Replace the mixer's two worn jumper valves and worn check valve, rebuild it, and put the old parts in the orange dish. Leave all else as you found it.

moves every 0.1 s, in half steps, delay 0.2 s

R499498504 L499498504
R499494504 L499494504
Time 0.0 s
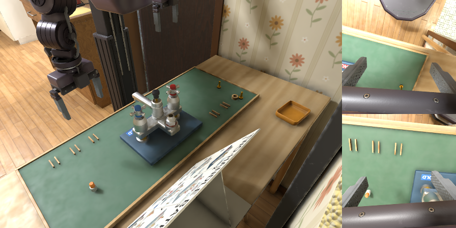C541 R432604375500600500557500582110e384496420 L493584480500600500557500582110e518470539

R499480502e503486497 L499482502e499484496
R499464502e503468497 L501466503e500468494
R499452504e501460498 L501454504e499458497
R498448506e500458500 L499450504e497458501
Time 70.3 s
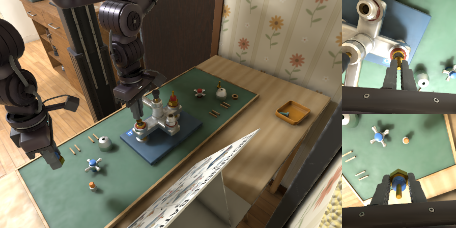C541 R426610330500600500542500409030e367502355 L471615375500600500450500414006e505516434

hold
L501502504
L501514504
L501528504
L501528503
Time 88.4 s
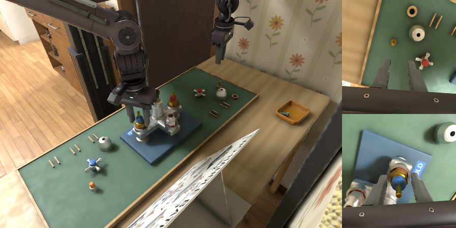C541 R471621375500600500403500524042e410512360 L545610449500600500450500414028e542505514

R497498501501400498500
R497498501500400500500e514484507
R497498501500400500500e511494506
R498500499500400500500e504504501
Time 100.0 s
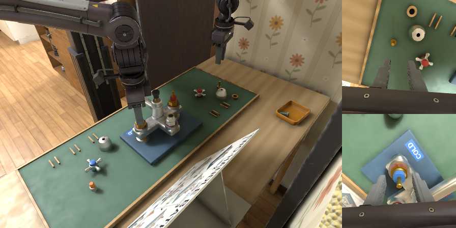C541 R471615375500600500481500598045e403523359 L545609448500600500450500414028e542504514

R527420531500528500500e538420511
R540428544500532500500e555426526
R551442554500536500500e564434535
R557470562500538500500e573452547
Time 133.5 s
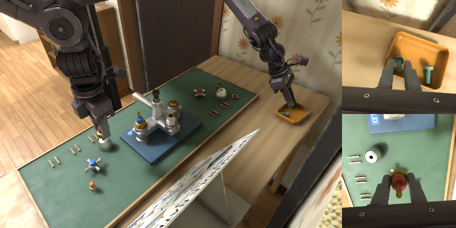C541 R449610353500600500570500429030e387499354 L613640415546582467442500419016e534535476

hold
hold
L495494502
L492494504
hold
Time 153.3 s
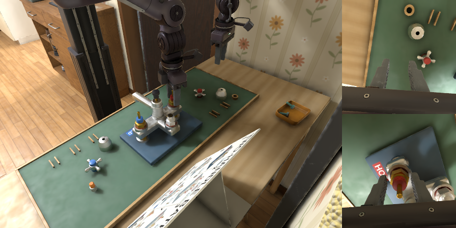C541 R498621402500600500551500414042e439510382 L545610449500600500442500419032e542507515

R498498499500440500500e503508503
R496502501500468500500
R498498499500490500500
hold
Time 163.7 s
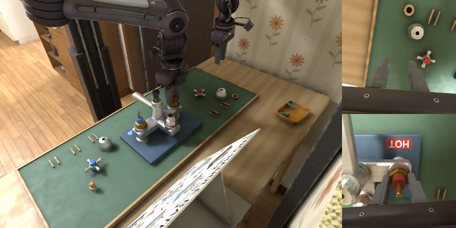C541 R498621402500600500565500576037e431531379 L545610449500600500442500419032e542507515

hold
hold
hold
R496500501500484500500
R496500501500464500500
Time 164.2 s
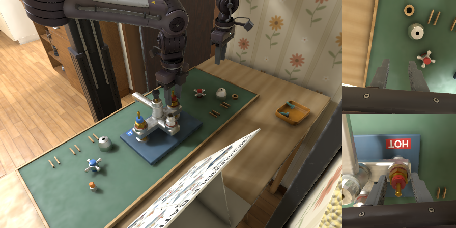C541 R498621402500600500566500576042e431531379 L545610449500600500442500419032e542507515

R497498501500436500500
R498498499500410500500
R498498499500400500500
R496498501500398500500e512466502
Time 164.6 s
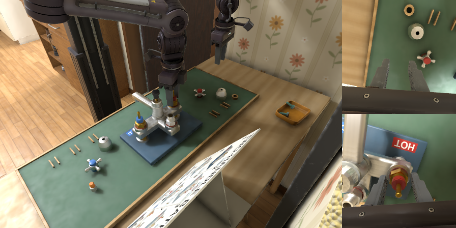C541 R498621402500600500533500594042e432529379 L545610449500600500442500419032e542507515

R497498501501396498500
R498498499500396500500
R497498501500398500500
R497498501500398500500
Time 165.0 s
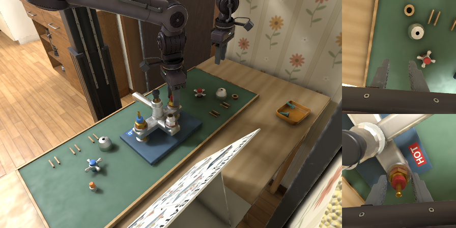C541 R498622402500600500456500590042e434523379 L545610449500600500442500419032e542507515

R496498501500396500500e512470508
R496498499501396498500
R498498499500398500500e516466516
R497498501500398500500
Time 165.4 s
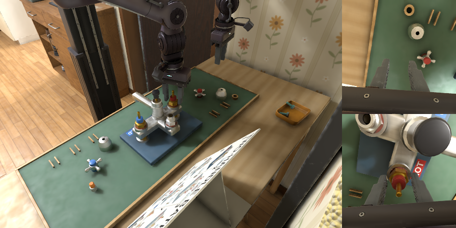C541 R498622402500600500405500530042e436517380 L545610449500600500442500419032e542507515

R497498501500398500500e511484512
R496498501500402500460e504496506
R496498499500418500500
R496498499500440500500e501506503
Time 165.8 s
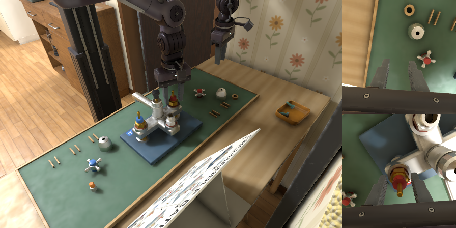C541 R498622402500600500407500463042e439510382 L545610449500600500442500419032e542507515

R497498501501468498500
hold
R497498501500498500500
hold
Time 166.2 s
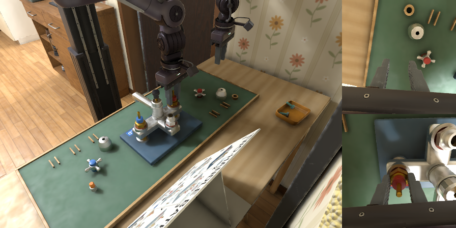C541 R498621401500600500434500425030e439510382 L545610449500600500442500419032e542507515

hold
hold
R497498501500542500500
R497498501500582500500
R497498501500594500500
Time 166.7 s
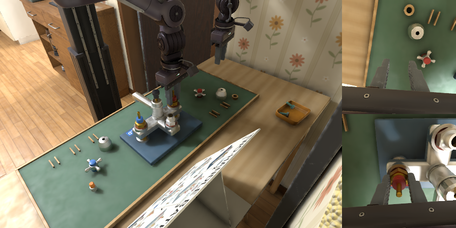C541 R498621401500600500435500424030e439510382 L545610449500600500442500419032e542507515

R497498501500596500500
R497498501500596500500
R497498501500596500500
R497498501500594500500e494522500
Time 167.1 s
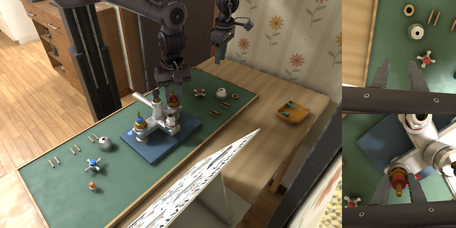C541 R498622401500600500404500473030e436517380 L545610448500600500442500419032e542507515

R497498501500594500500
R497498501500594500500
R497498501500594500500
R497498501500596500500
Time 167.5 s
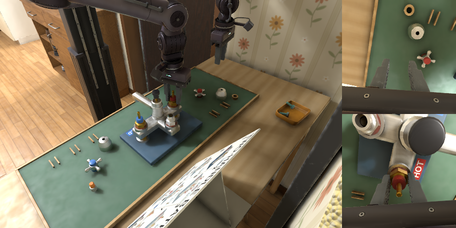C541 R498622401500600500411500545030e434523379 L545610449500600500442500419032e542507515

R497498501500596500500
R497498501500594500500e497508503
R497498501500590500500e502502505
R497498501498576499500e502502505
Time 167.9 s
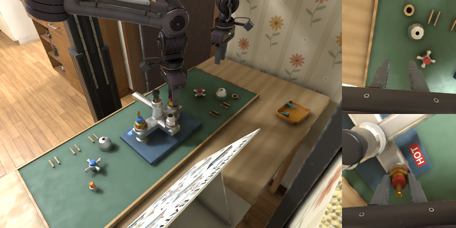C541 R498622402499600500473500596030e432529379 L545610449500600500442500419032e542507515

R497498501498558499500e505494504
R497498501498544499500
R497498501498538499500
R497498501500534500500
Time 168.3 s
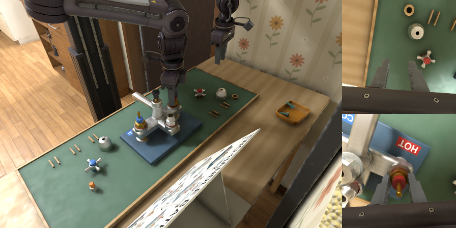C541 R498622402500600500530500595030e432529379 L545610449500600500442500419032e542507515

R497498501500528500500
R497498501500516500500
hold
hold
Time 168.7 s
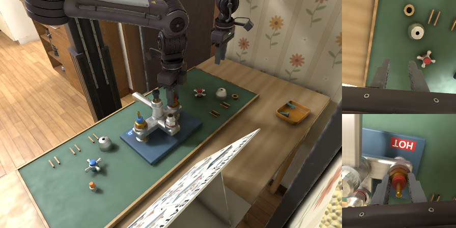C541 R498622402499600500552500585030e432530379 L545610449500600500442500419032e542507515

R497498501501504498515
hold
R497498501500504500500
hold
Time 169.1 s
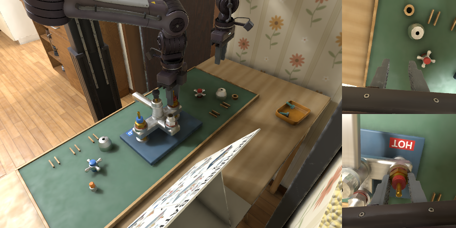C541 R498622402500600500554500584030e431530379 L545610449500600500442500419032e542507515

hold
hold
R496486499e505484498
R496464499e507464492
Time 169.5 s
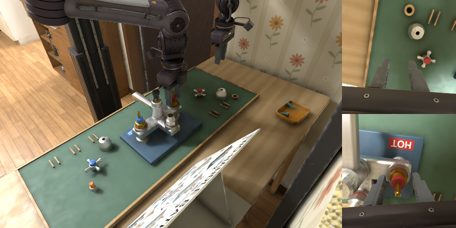C541 R498622402500600500555500584045e432531379 L545610449500600500442500419032e542507515

R499444497e508450490
R501434496500504500500e511438493
R513434481500508500500e513430498
R531440460500508500500e521426514
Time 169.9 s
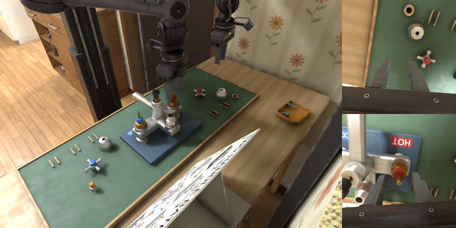C541 R498613401500600500555500583045e432524377 L545610449500600500442500419032e542507515

R531462441500508500500e521442518
R517492428500510500500e511474510
R495520430500510500500e494506498
R473530444501510498500e484516480
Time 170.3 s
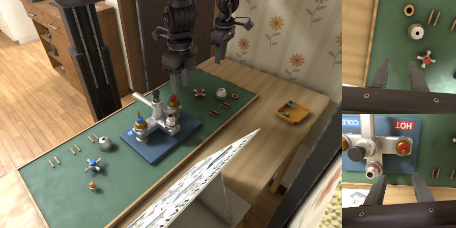C541 R504603391500600500561500579045e435509378 L545610449500600500442500419032e542507515

R461532459500510500500
R463530472500510500500
R470528483500510500500
R481526489498508499500
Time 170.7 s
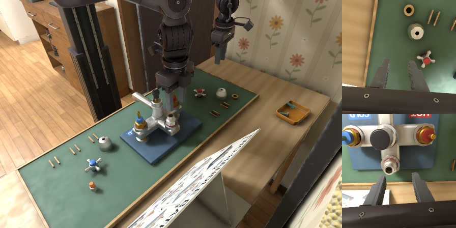C541 R499609379500600500567500574045e432510374 L545610448500600500442500419032e542507515

R489516494498504499500
R492506497500502500500
hold
hold
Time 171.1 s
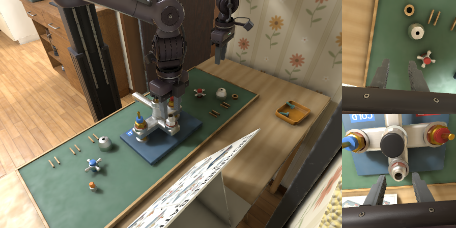C541 R496614377500600500571501571045e429514372 L545610449500600500442500419032e542507515

R497498501
R497506501
R497520501
R497526501500502500500
R496524501
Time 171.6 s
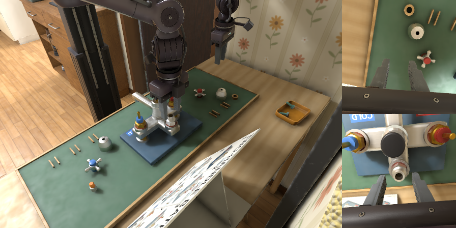C541 R496615377500600500571500571045e429514372 L545610449500600500442500419032e542507515

R496520501501500498460
R497512501501500498460
R496504501500500500460
hold
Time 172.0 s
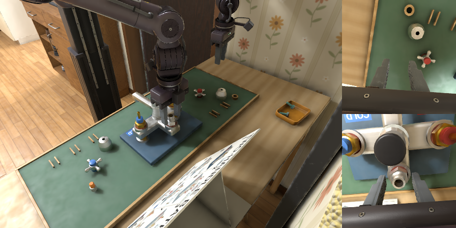C541 R496621377500600500571500570045e429518373 L545610449500600500442500419032e542507515

R497498501500500500470
hold
hold
hold
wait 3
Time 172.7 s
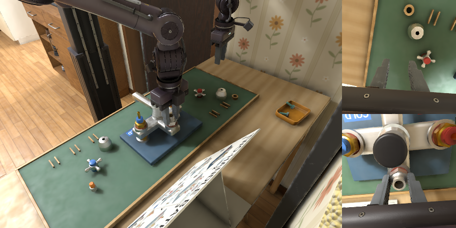C541 R496621377500600500571500570029e429518373 L545610449500600500442500419032e542507515

R497498501500454500500
R497498501500408500500e511474510
R497498501501392498500
R497498501501392498500
R497498501500392500500
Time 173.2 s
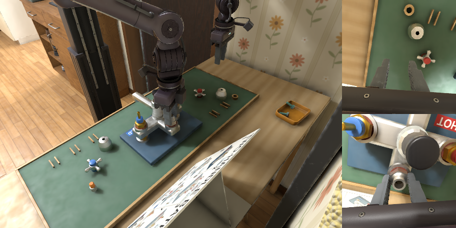C541 R496621377499600500533500594029e431515374 L545610449500600500442500419032e542507515

R497498501500392500500e509492510
R497498501501392498500
R497498501501392498500e506500502
R497498501500392500500e505508504
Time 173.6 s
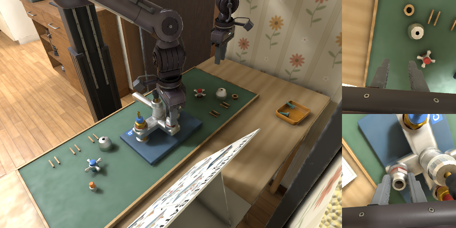C541 R496621377499600500461500592029e433511375 L545610449500600500442500419032e542507515

R497500501500392500500e502508505
R497500501500392500500e502506505
R497500501500392500500e502504505
R497500501500392500500e502504505
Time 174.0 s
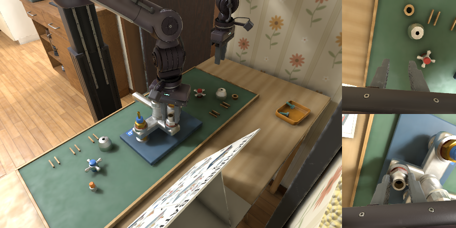C541 R496621377500600500403500523029e433510376 L545610449500600500442500419032e542507515

R497500501500392500500e502504505
R497500501500394500500e507504505
R497500501502392501500e504506506
R497500501502392501500e504504506
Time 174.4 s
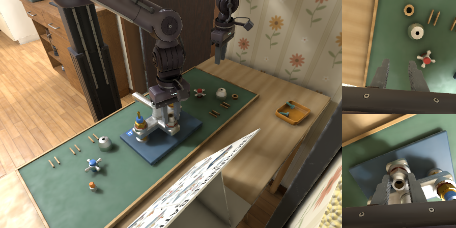C541 R496621377500600500417500444029e433510375 L545610449500600500442500419032e542507515

R497500501500392500500e507504505
R497500501500392500500e505508504
R497500501500392500500e505506504
R497500501500392500500e502504505
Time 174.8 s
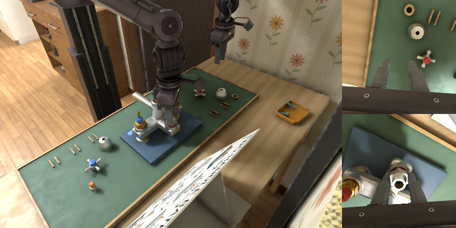C541 R496621377500600500486500401029e433510376 L545609449500600500442500419032e542507515

R497500501500392500500e505506504
R497500501500392500500e502504505
R497500501500394500513e509502505
R497500501500414500500
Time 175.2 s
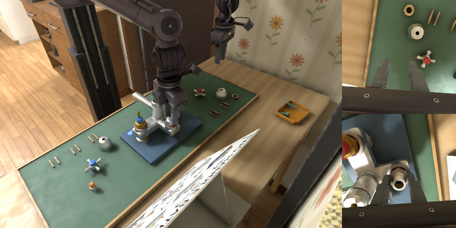C541 R496621377500600500564500423029e433510375 L545610449500600500442500419032e542507515

R497500501500438500500
R497500501500466500500
hold
hold
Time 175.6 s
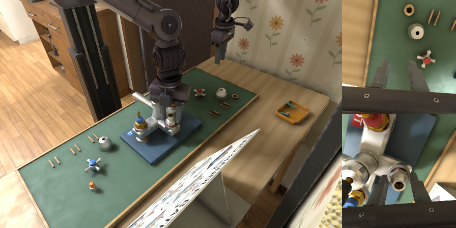C541 R496621377500600500596500472042e434508376 L545610449500600500442500419032e542507515

hold
hold
hold
hold
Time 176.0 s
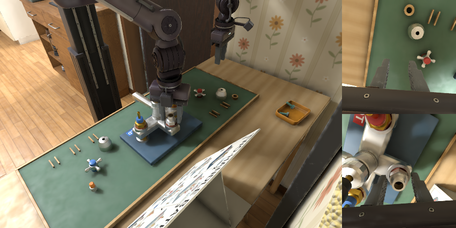C541 R496621377500600500596500473042e434508376 L545610449500600500442500419032e542507515

R496498501500516500500
R496498501500536500500
R496498501500566500500
R496498501500594500500
R497498501500604500500
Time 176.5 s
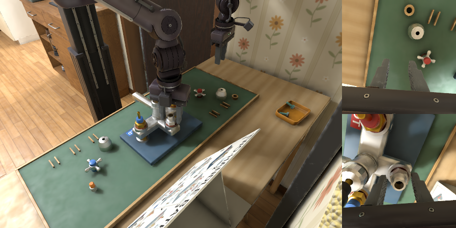C541 R496621377500600500592500460042e433509376 L545610449500600500442500419032e542507515

R498498499500606500500
R496498501500608500500
R496500501498608499500
R496500501498606499500
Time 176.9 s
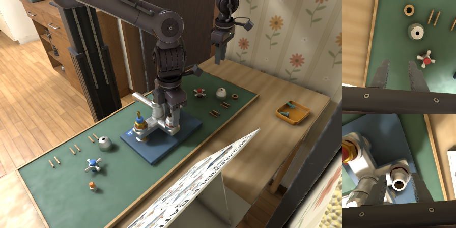C541 R496621377500600500538500408042e431515374 L545610449500600500442500419032e542507515

R497498501500606500500
R498498499500608500500
R496498501500608500500
R496498501500606500500
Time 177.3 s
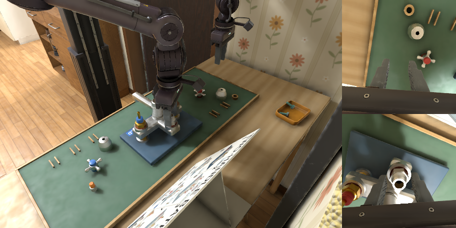C541 R496621377500600500467500406042e428522373 L545610449500600500442500419032e542507515

R497500501498606499500
R497500501498608499500
R496498501500606500500
R496498501500606500500e504504506
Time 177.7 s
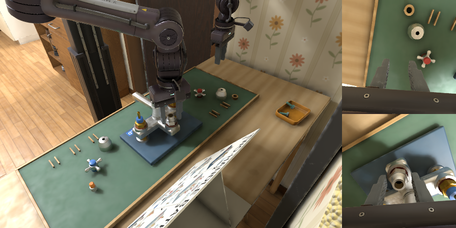C541 R496621377500600500404500471042e426528373 L545610449500600500442500419032e542507515

R496498501500608500500
R497498501500608500500e506502506
R496500501500608500500e507496505
R497498501500606500500
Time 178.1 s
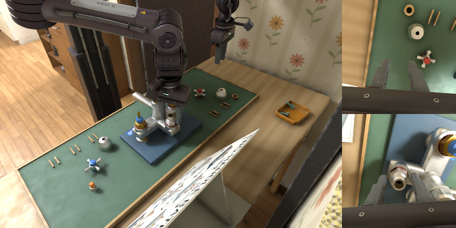C541 R496621377500600500414500551042e425530374 L545610449500600500442500419032e542507515

R496498501500606500500e505500504
R495498502500608500500e508494503
R497496501498608499500e505498504
R497498501500608500500e504502506
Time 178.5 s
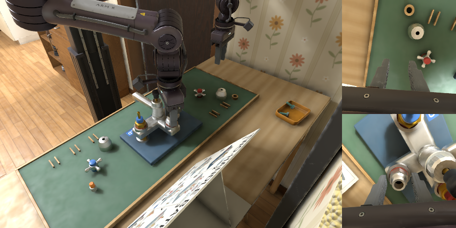C541 R496621377500600500479500598042e425530374 L545610449500600500442500419032e542507515

R497500501500604500460e504504508
R497500501500584500460
R496498501500562500460
R496498501501534498500
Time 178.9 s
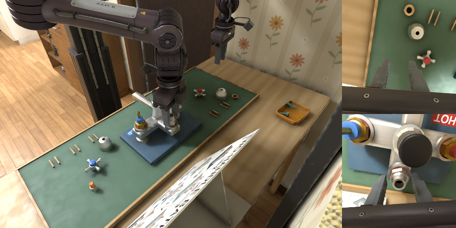C541 R496621377500600500558500582042e426531374 L545610449500600500442500419032e542507515

R496498501500510500466
R497498501500500500500
hold
hold
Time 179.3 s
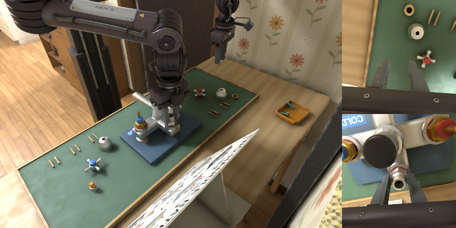C541 R496621377500600500579500561030e425532374 L545610449500600500442500419032e542507515

hold
R496498501500454500500
R496498501500408500500e511478500
R496498501500392500500
R496498501500392500500
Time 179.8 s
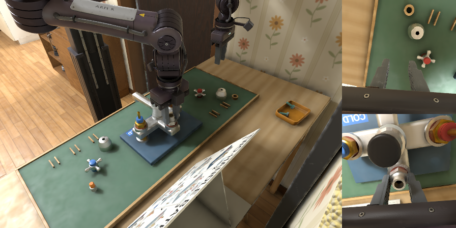C541 R496621377500600500576500565029e425532374 L545610449500600500442500419032e542507515

R497498501500392500500
R496498501500392500500e512474502
R496500501500392500500
R496500501500392500500
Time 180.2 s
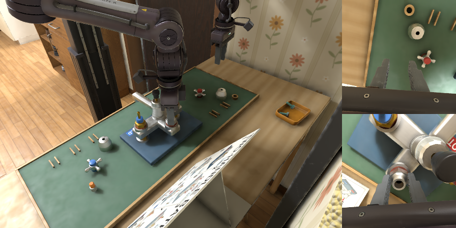C541 R496621377500600500493500600029e427526373 L545610449500600500442500419032e542507515

R496500501500392500500e515472505
R497500501500392500500
R497500501500392500500
R497500501500392500500
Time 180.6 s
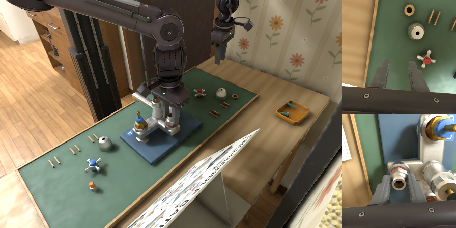C541 R496621377500600500428500570029e429520373 L545610449500600500442500419032e542507515

R497500501500392500500
R497500501500392500500e518470515
R497500501500392500500
R497500501500392500500e513488511
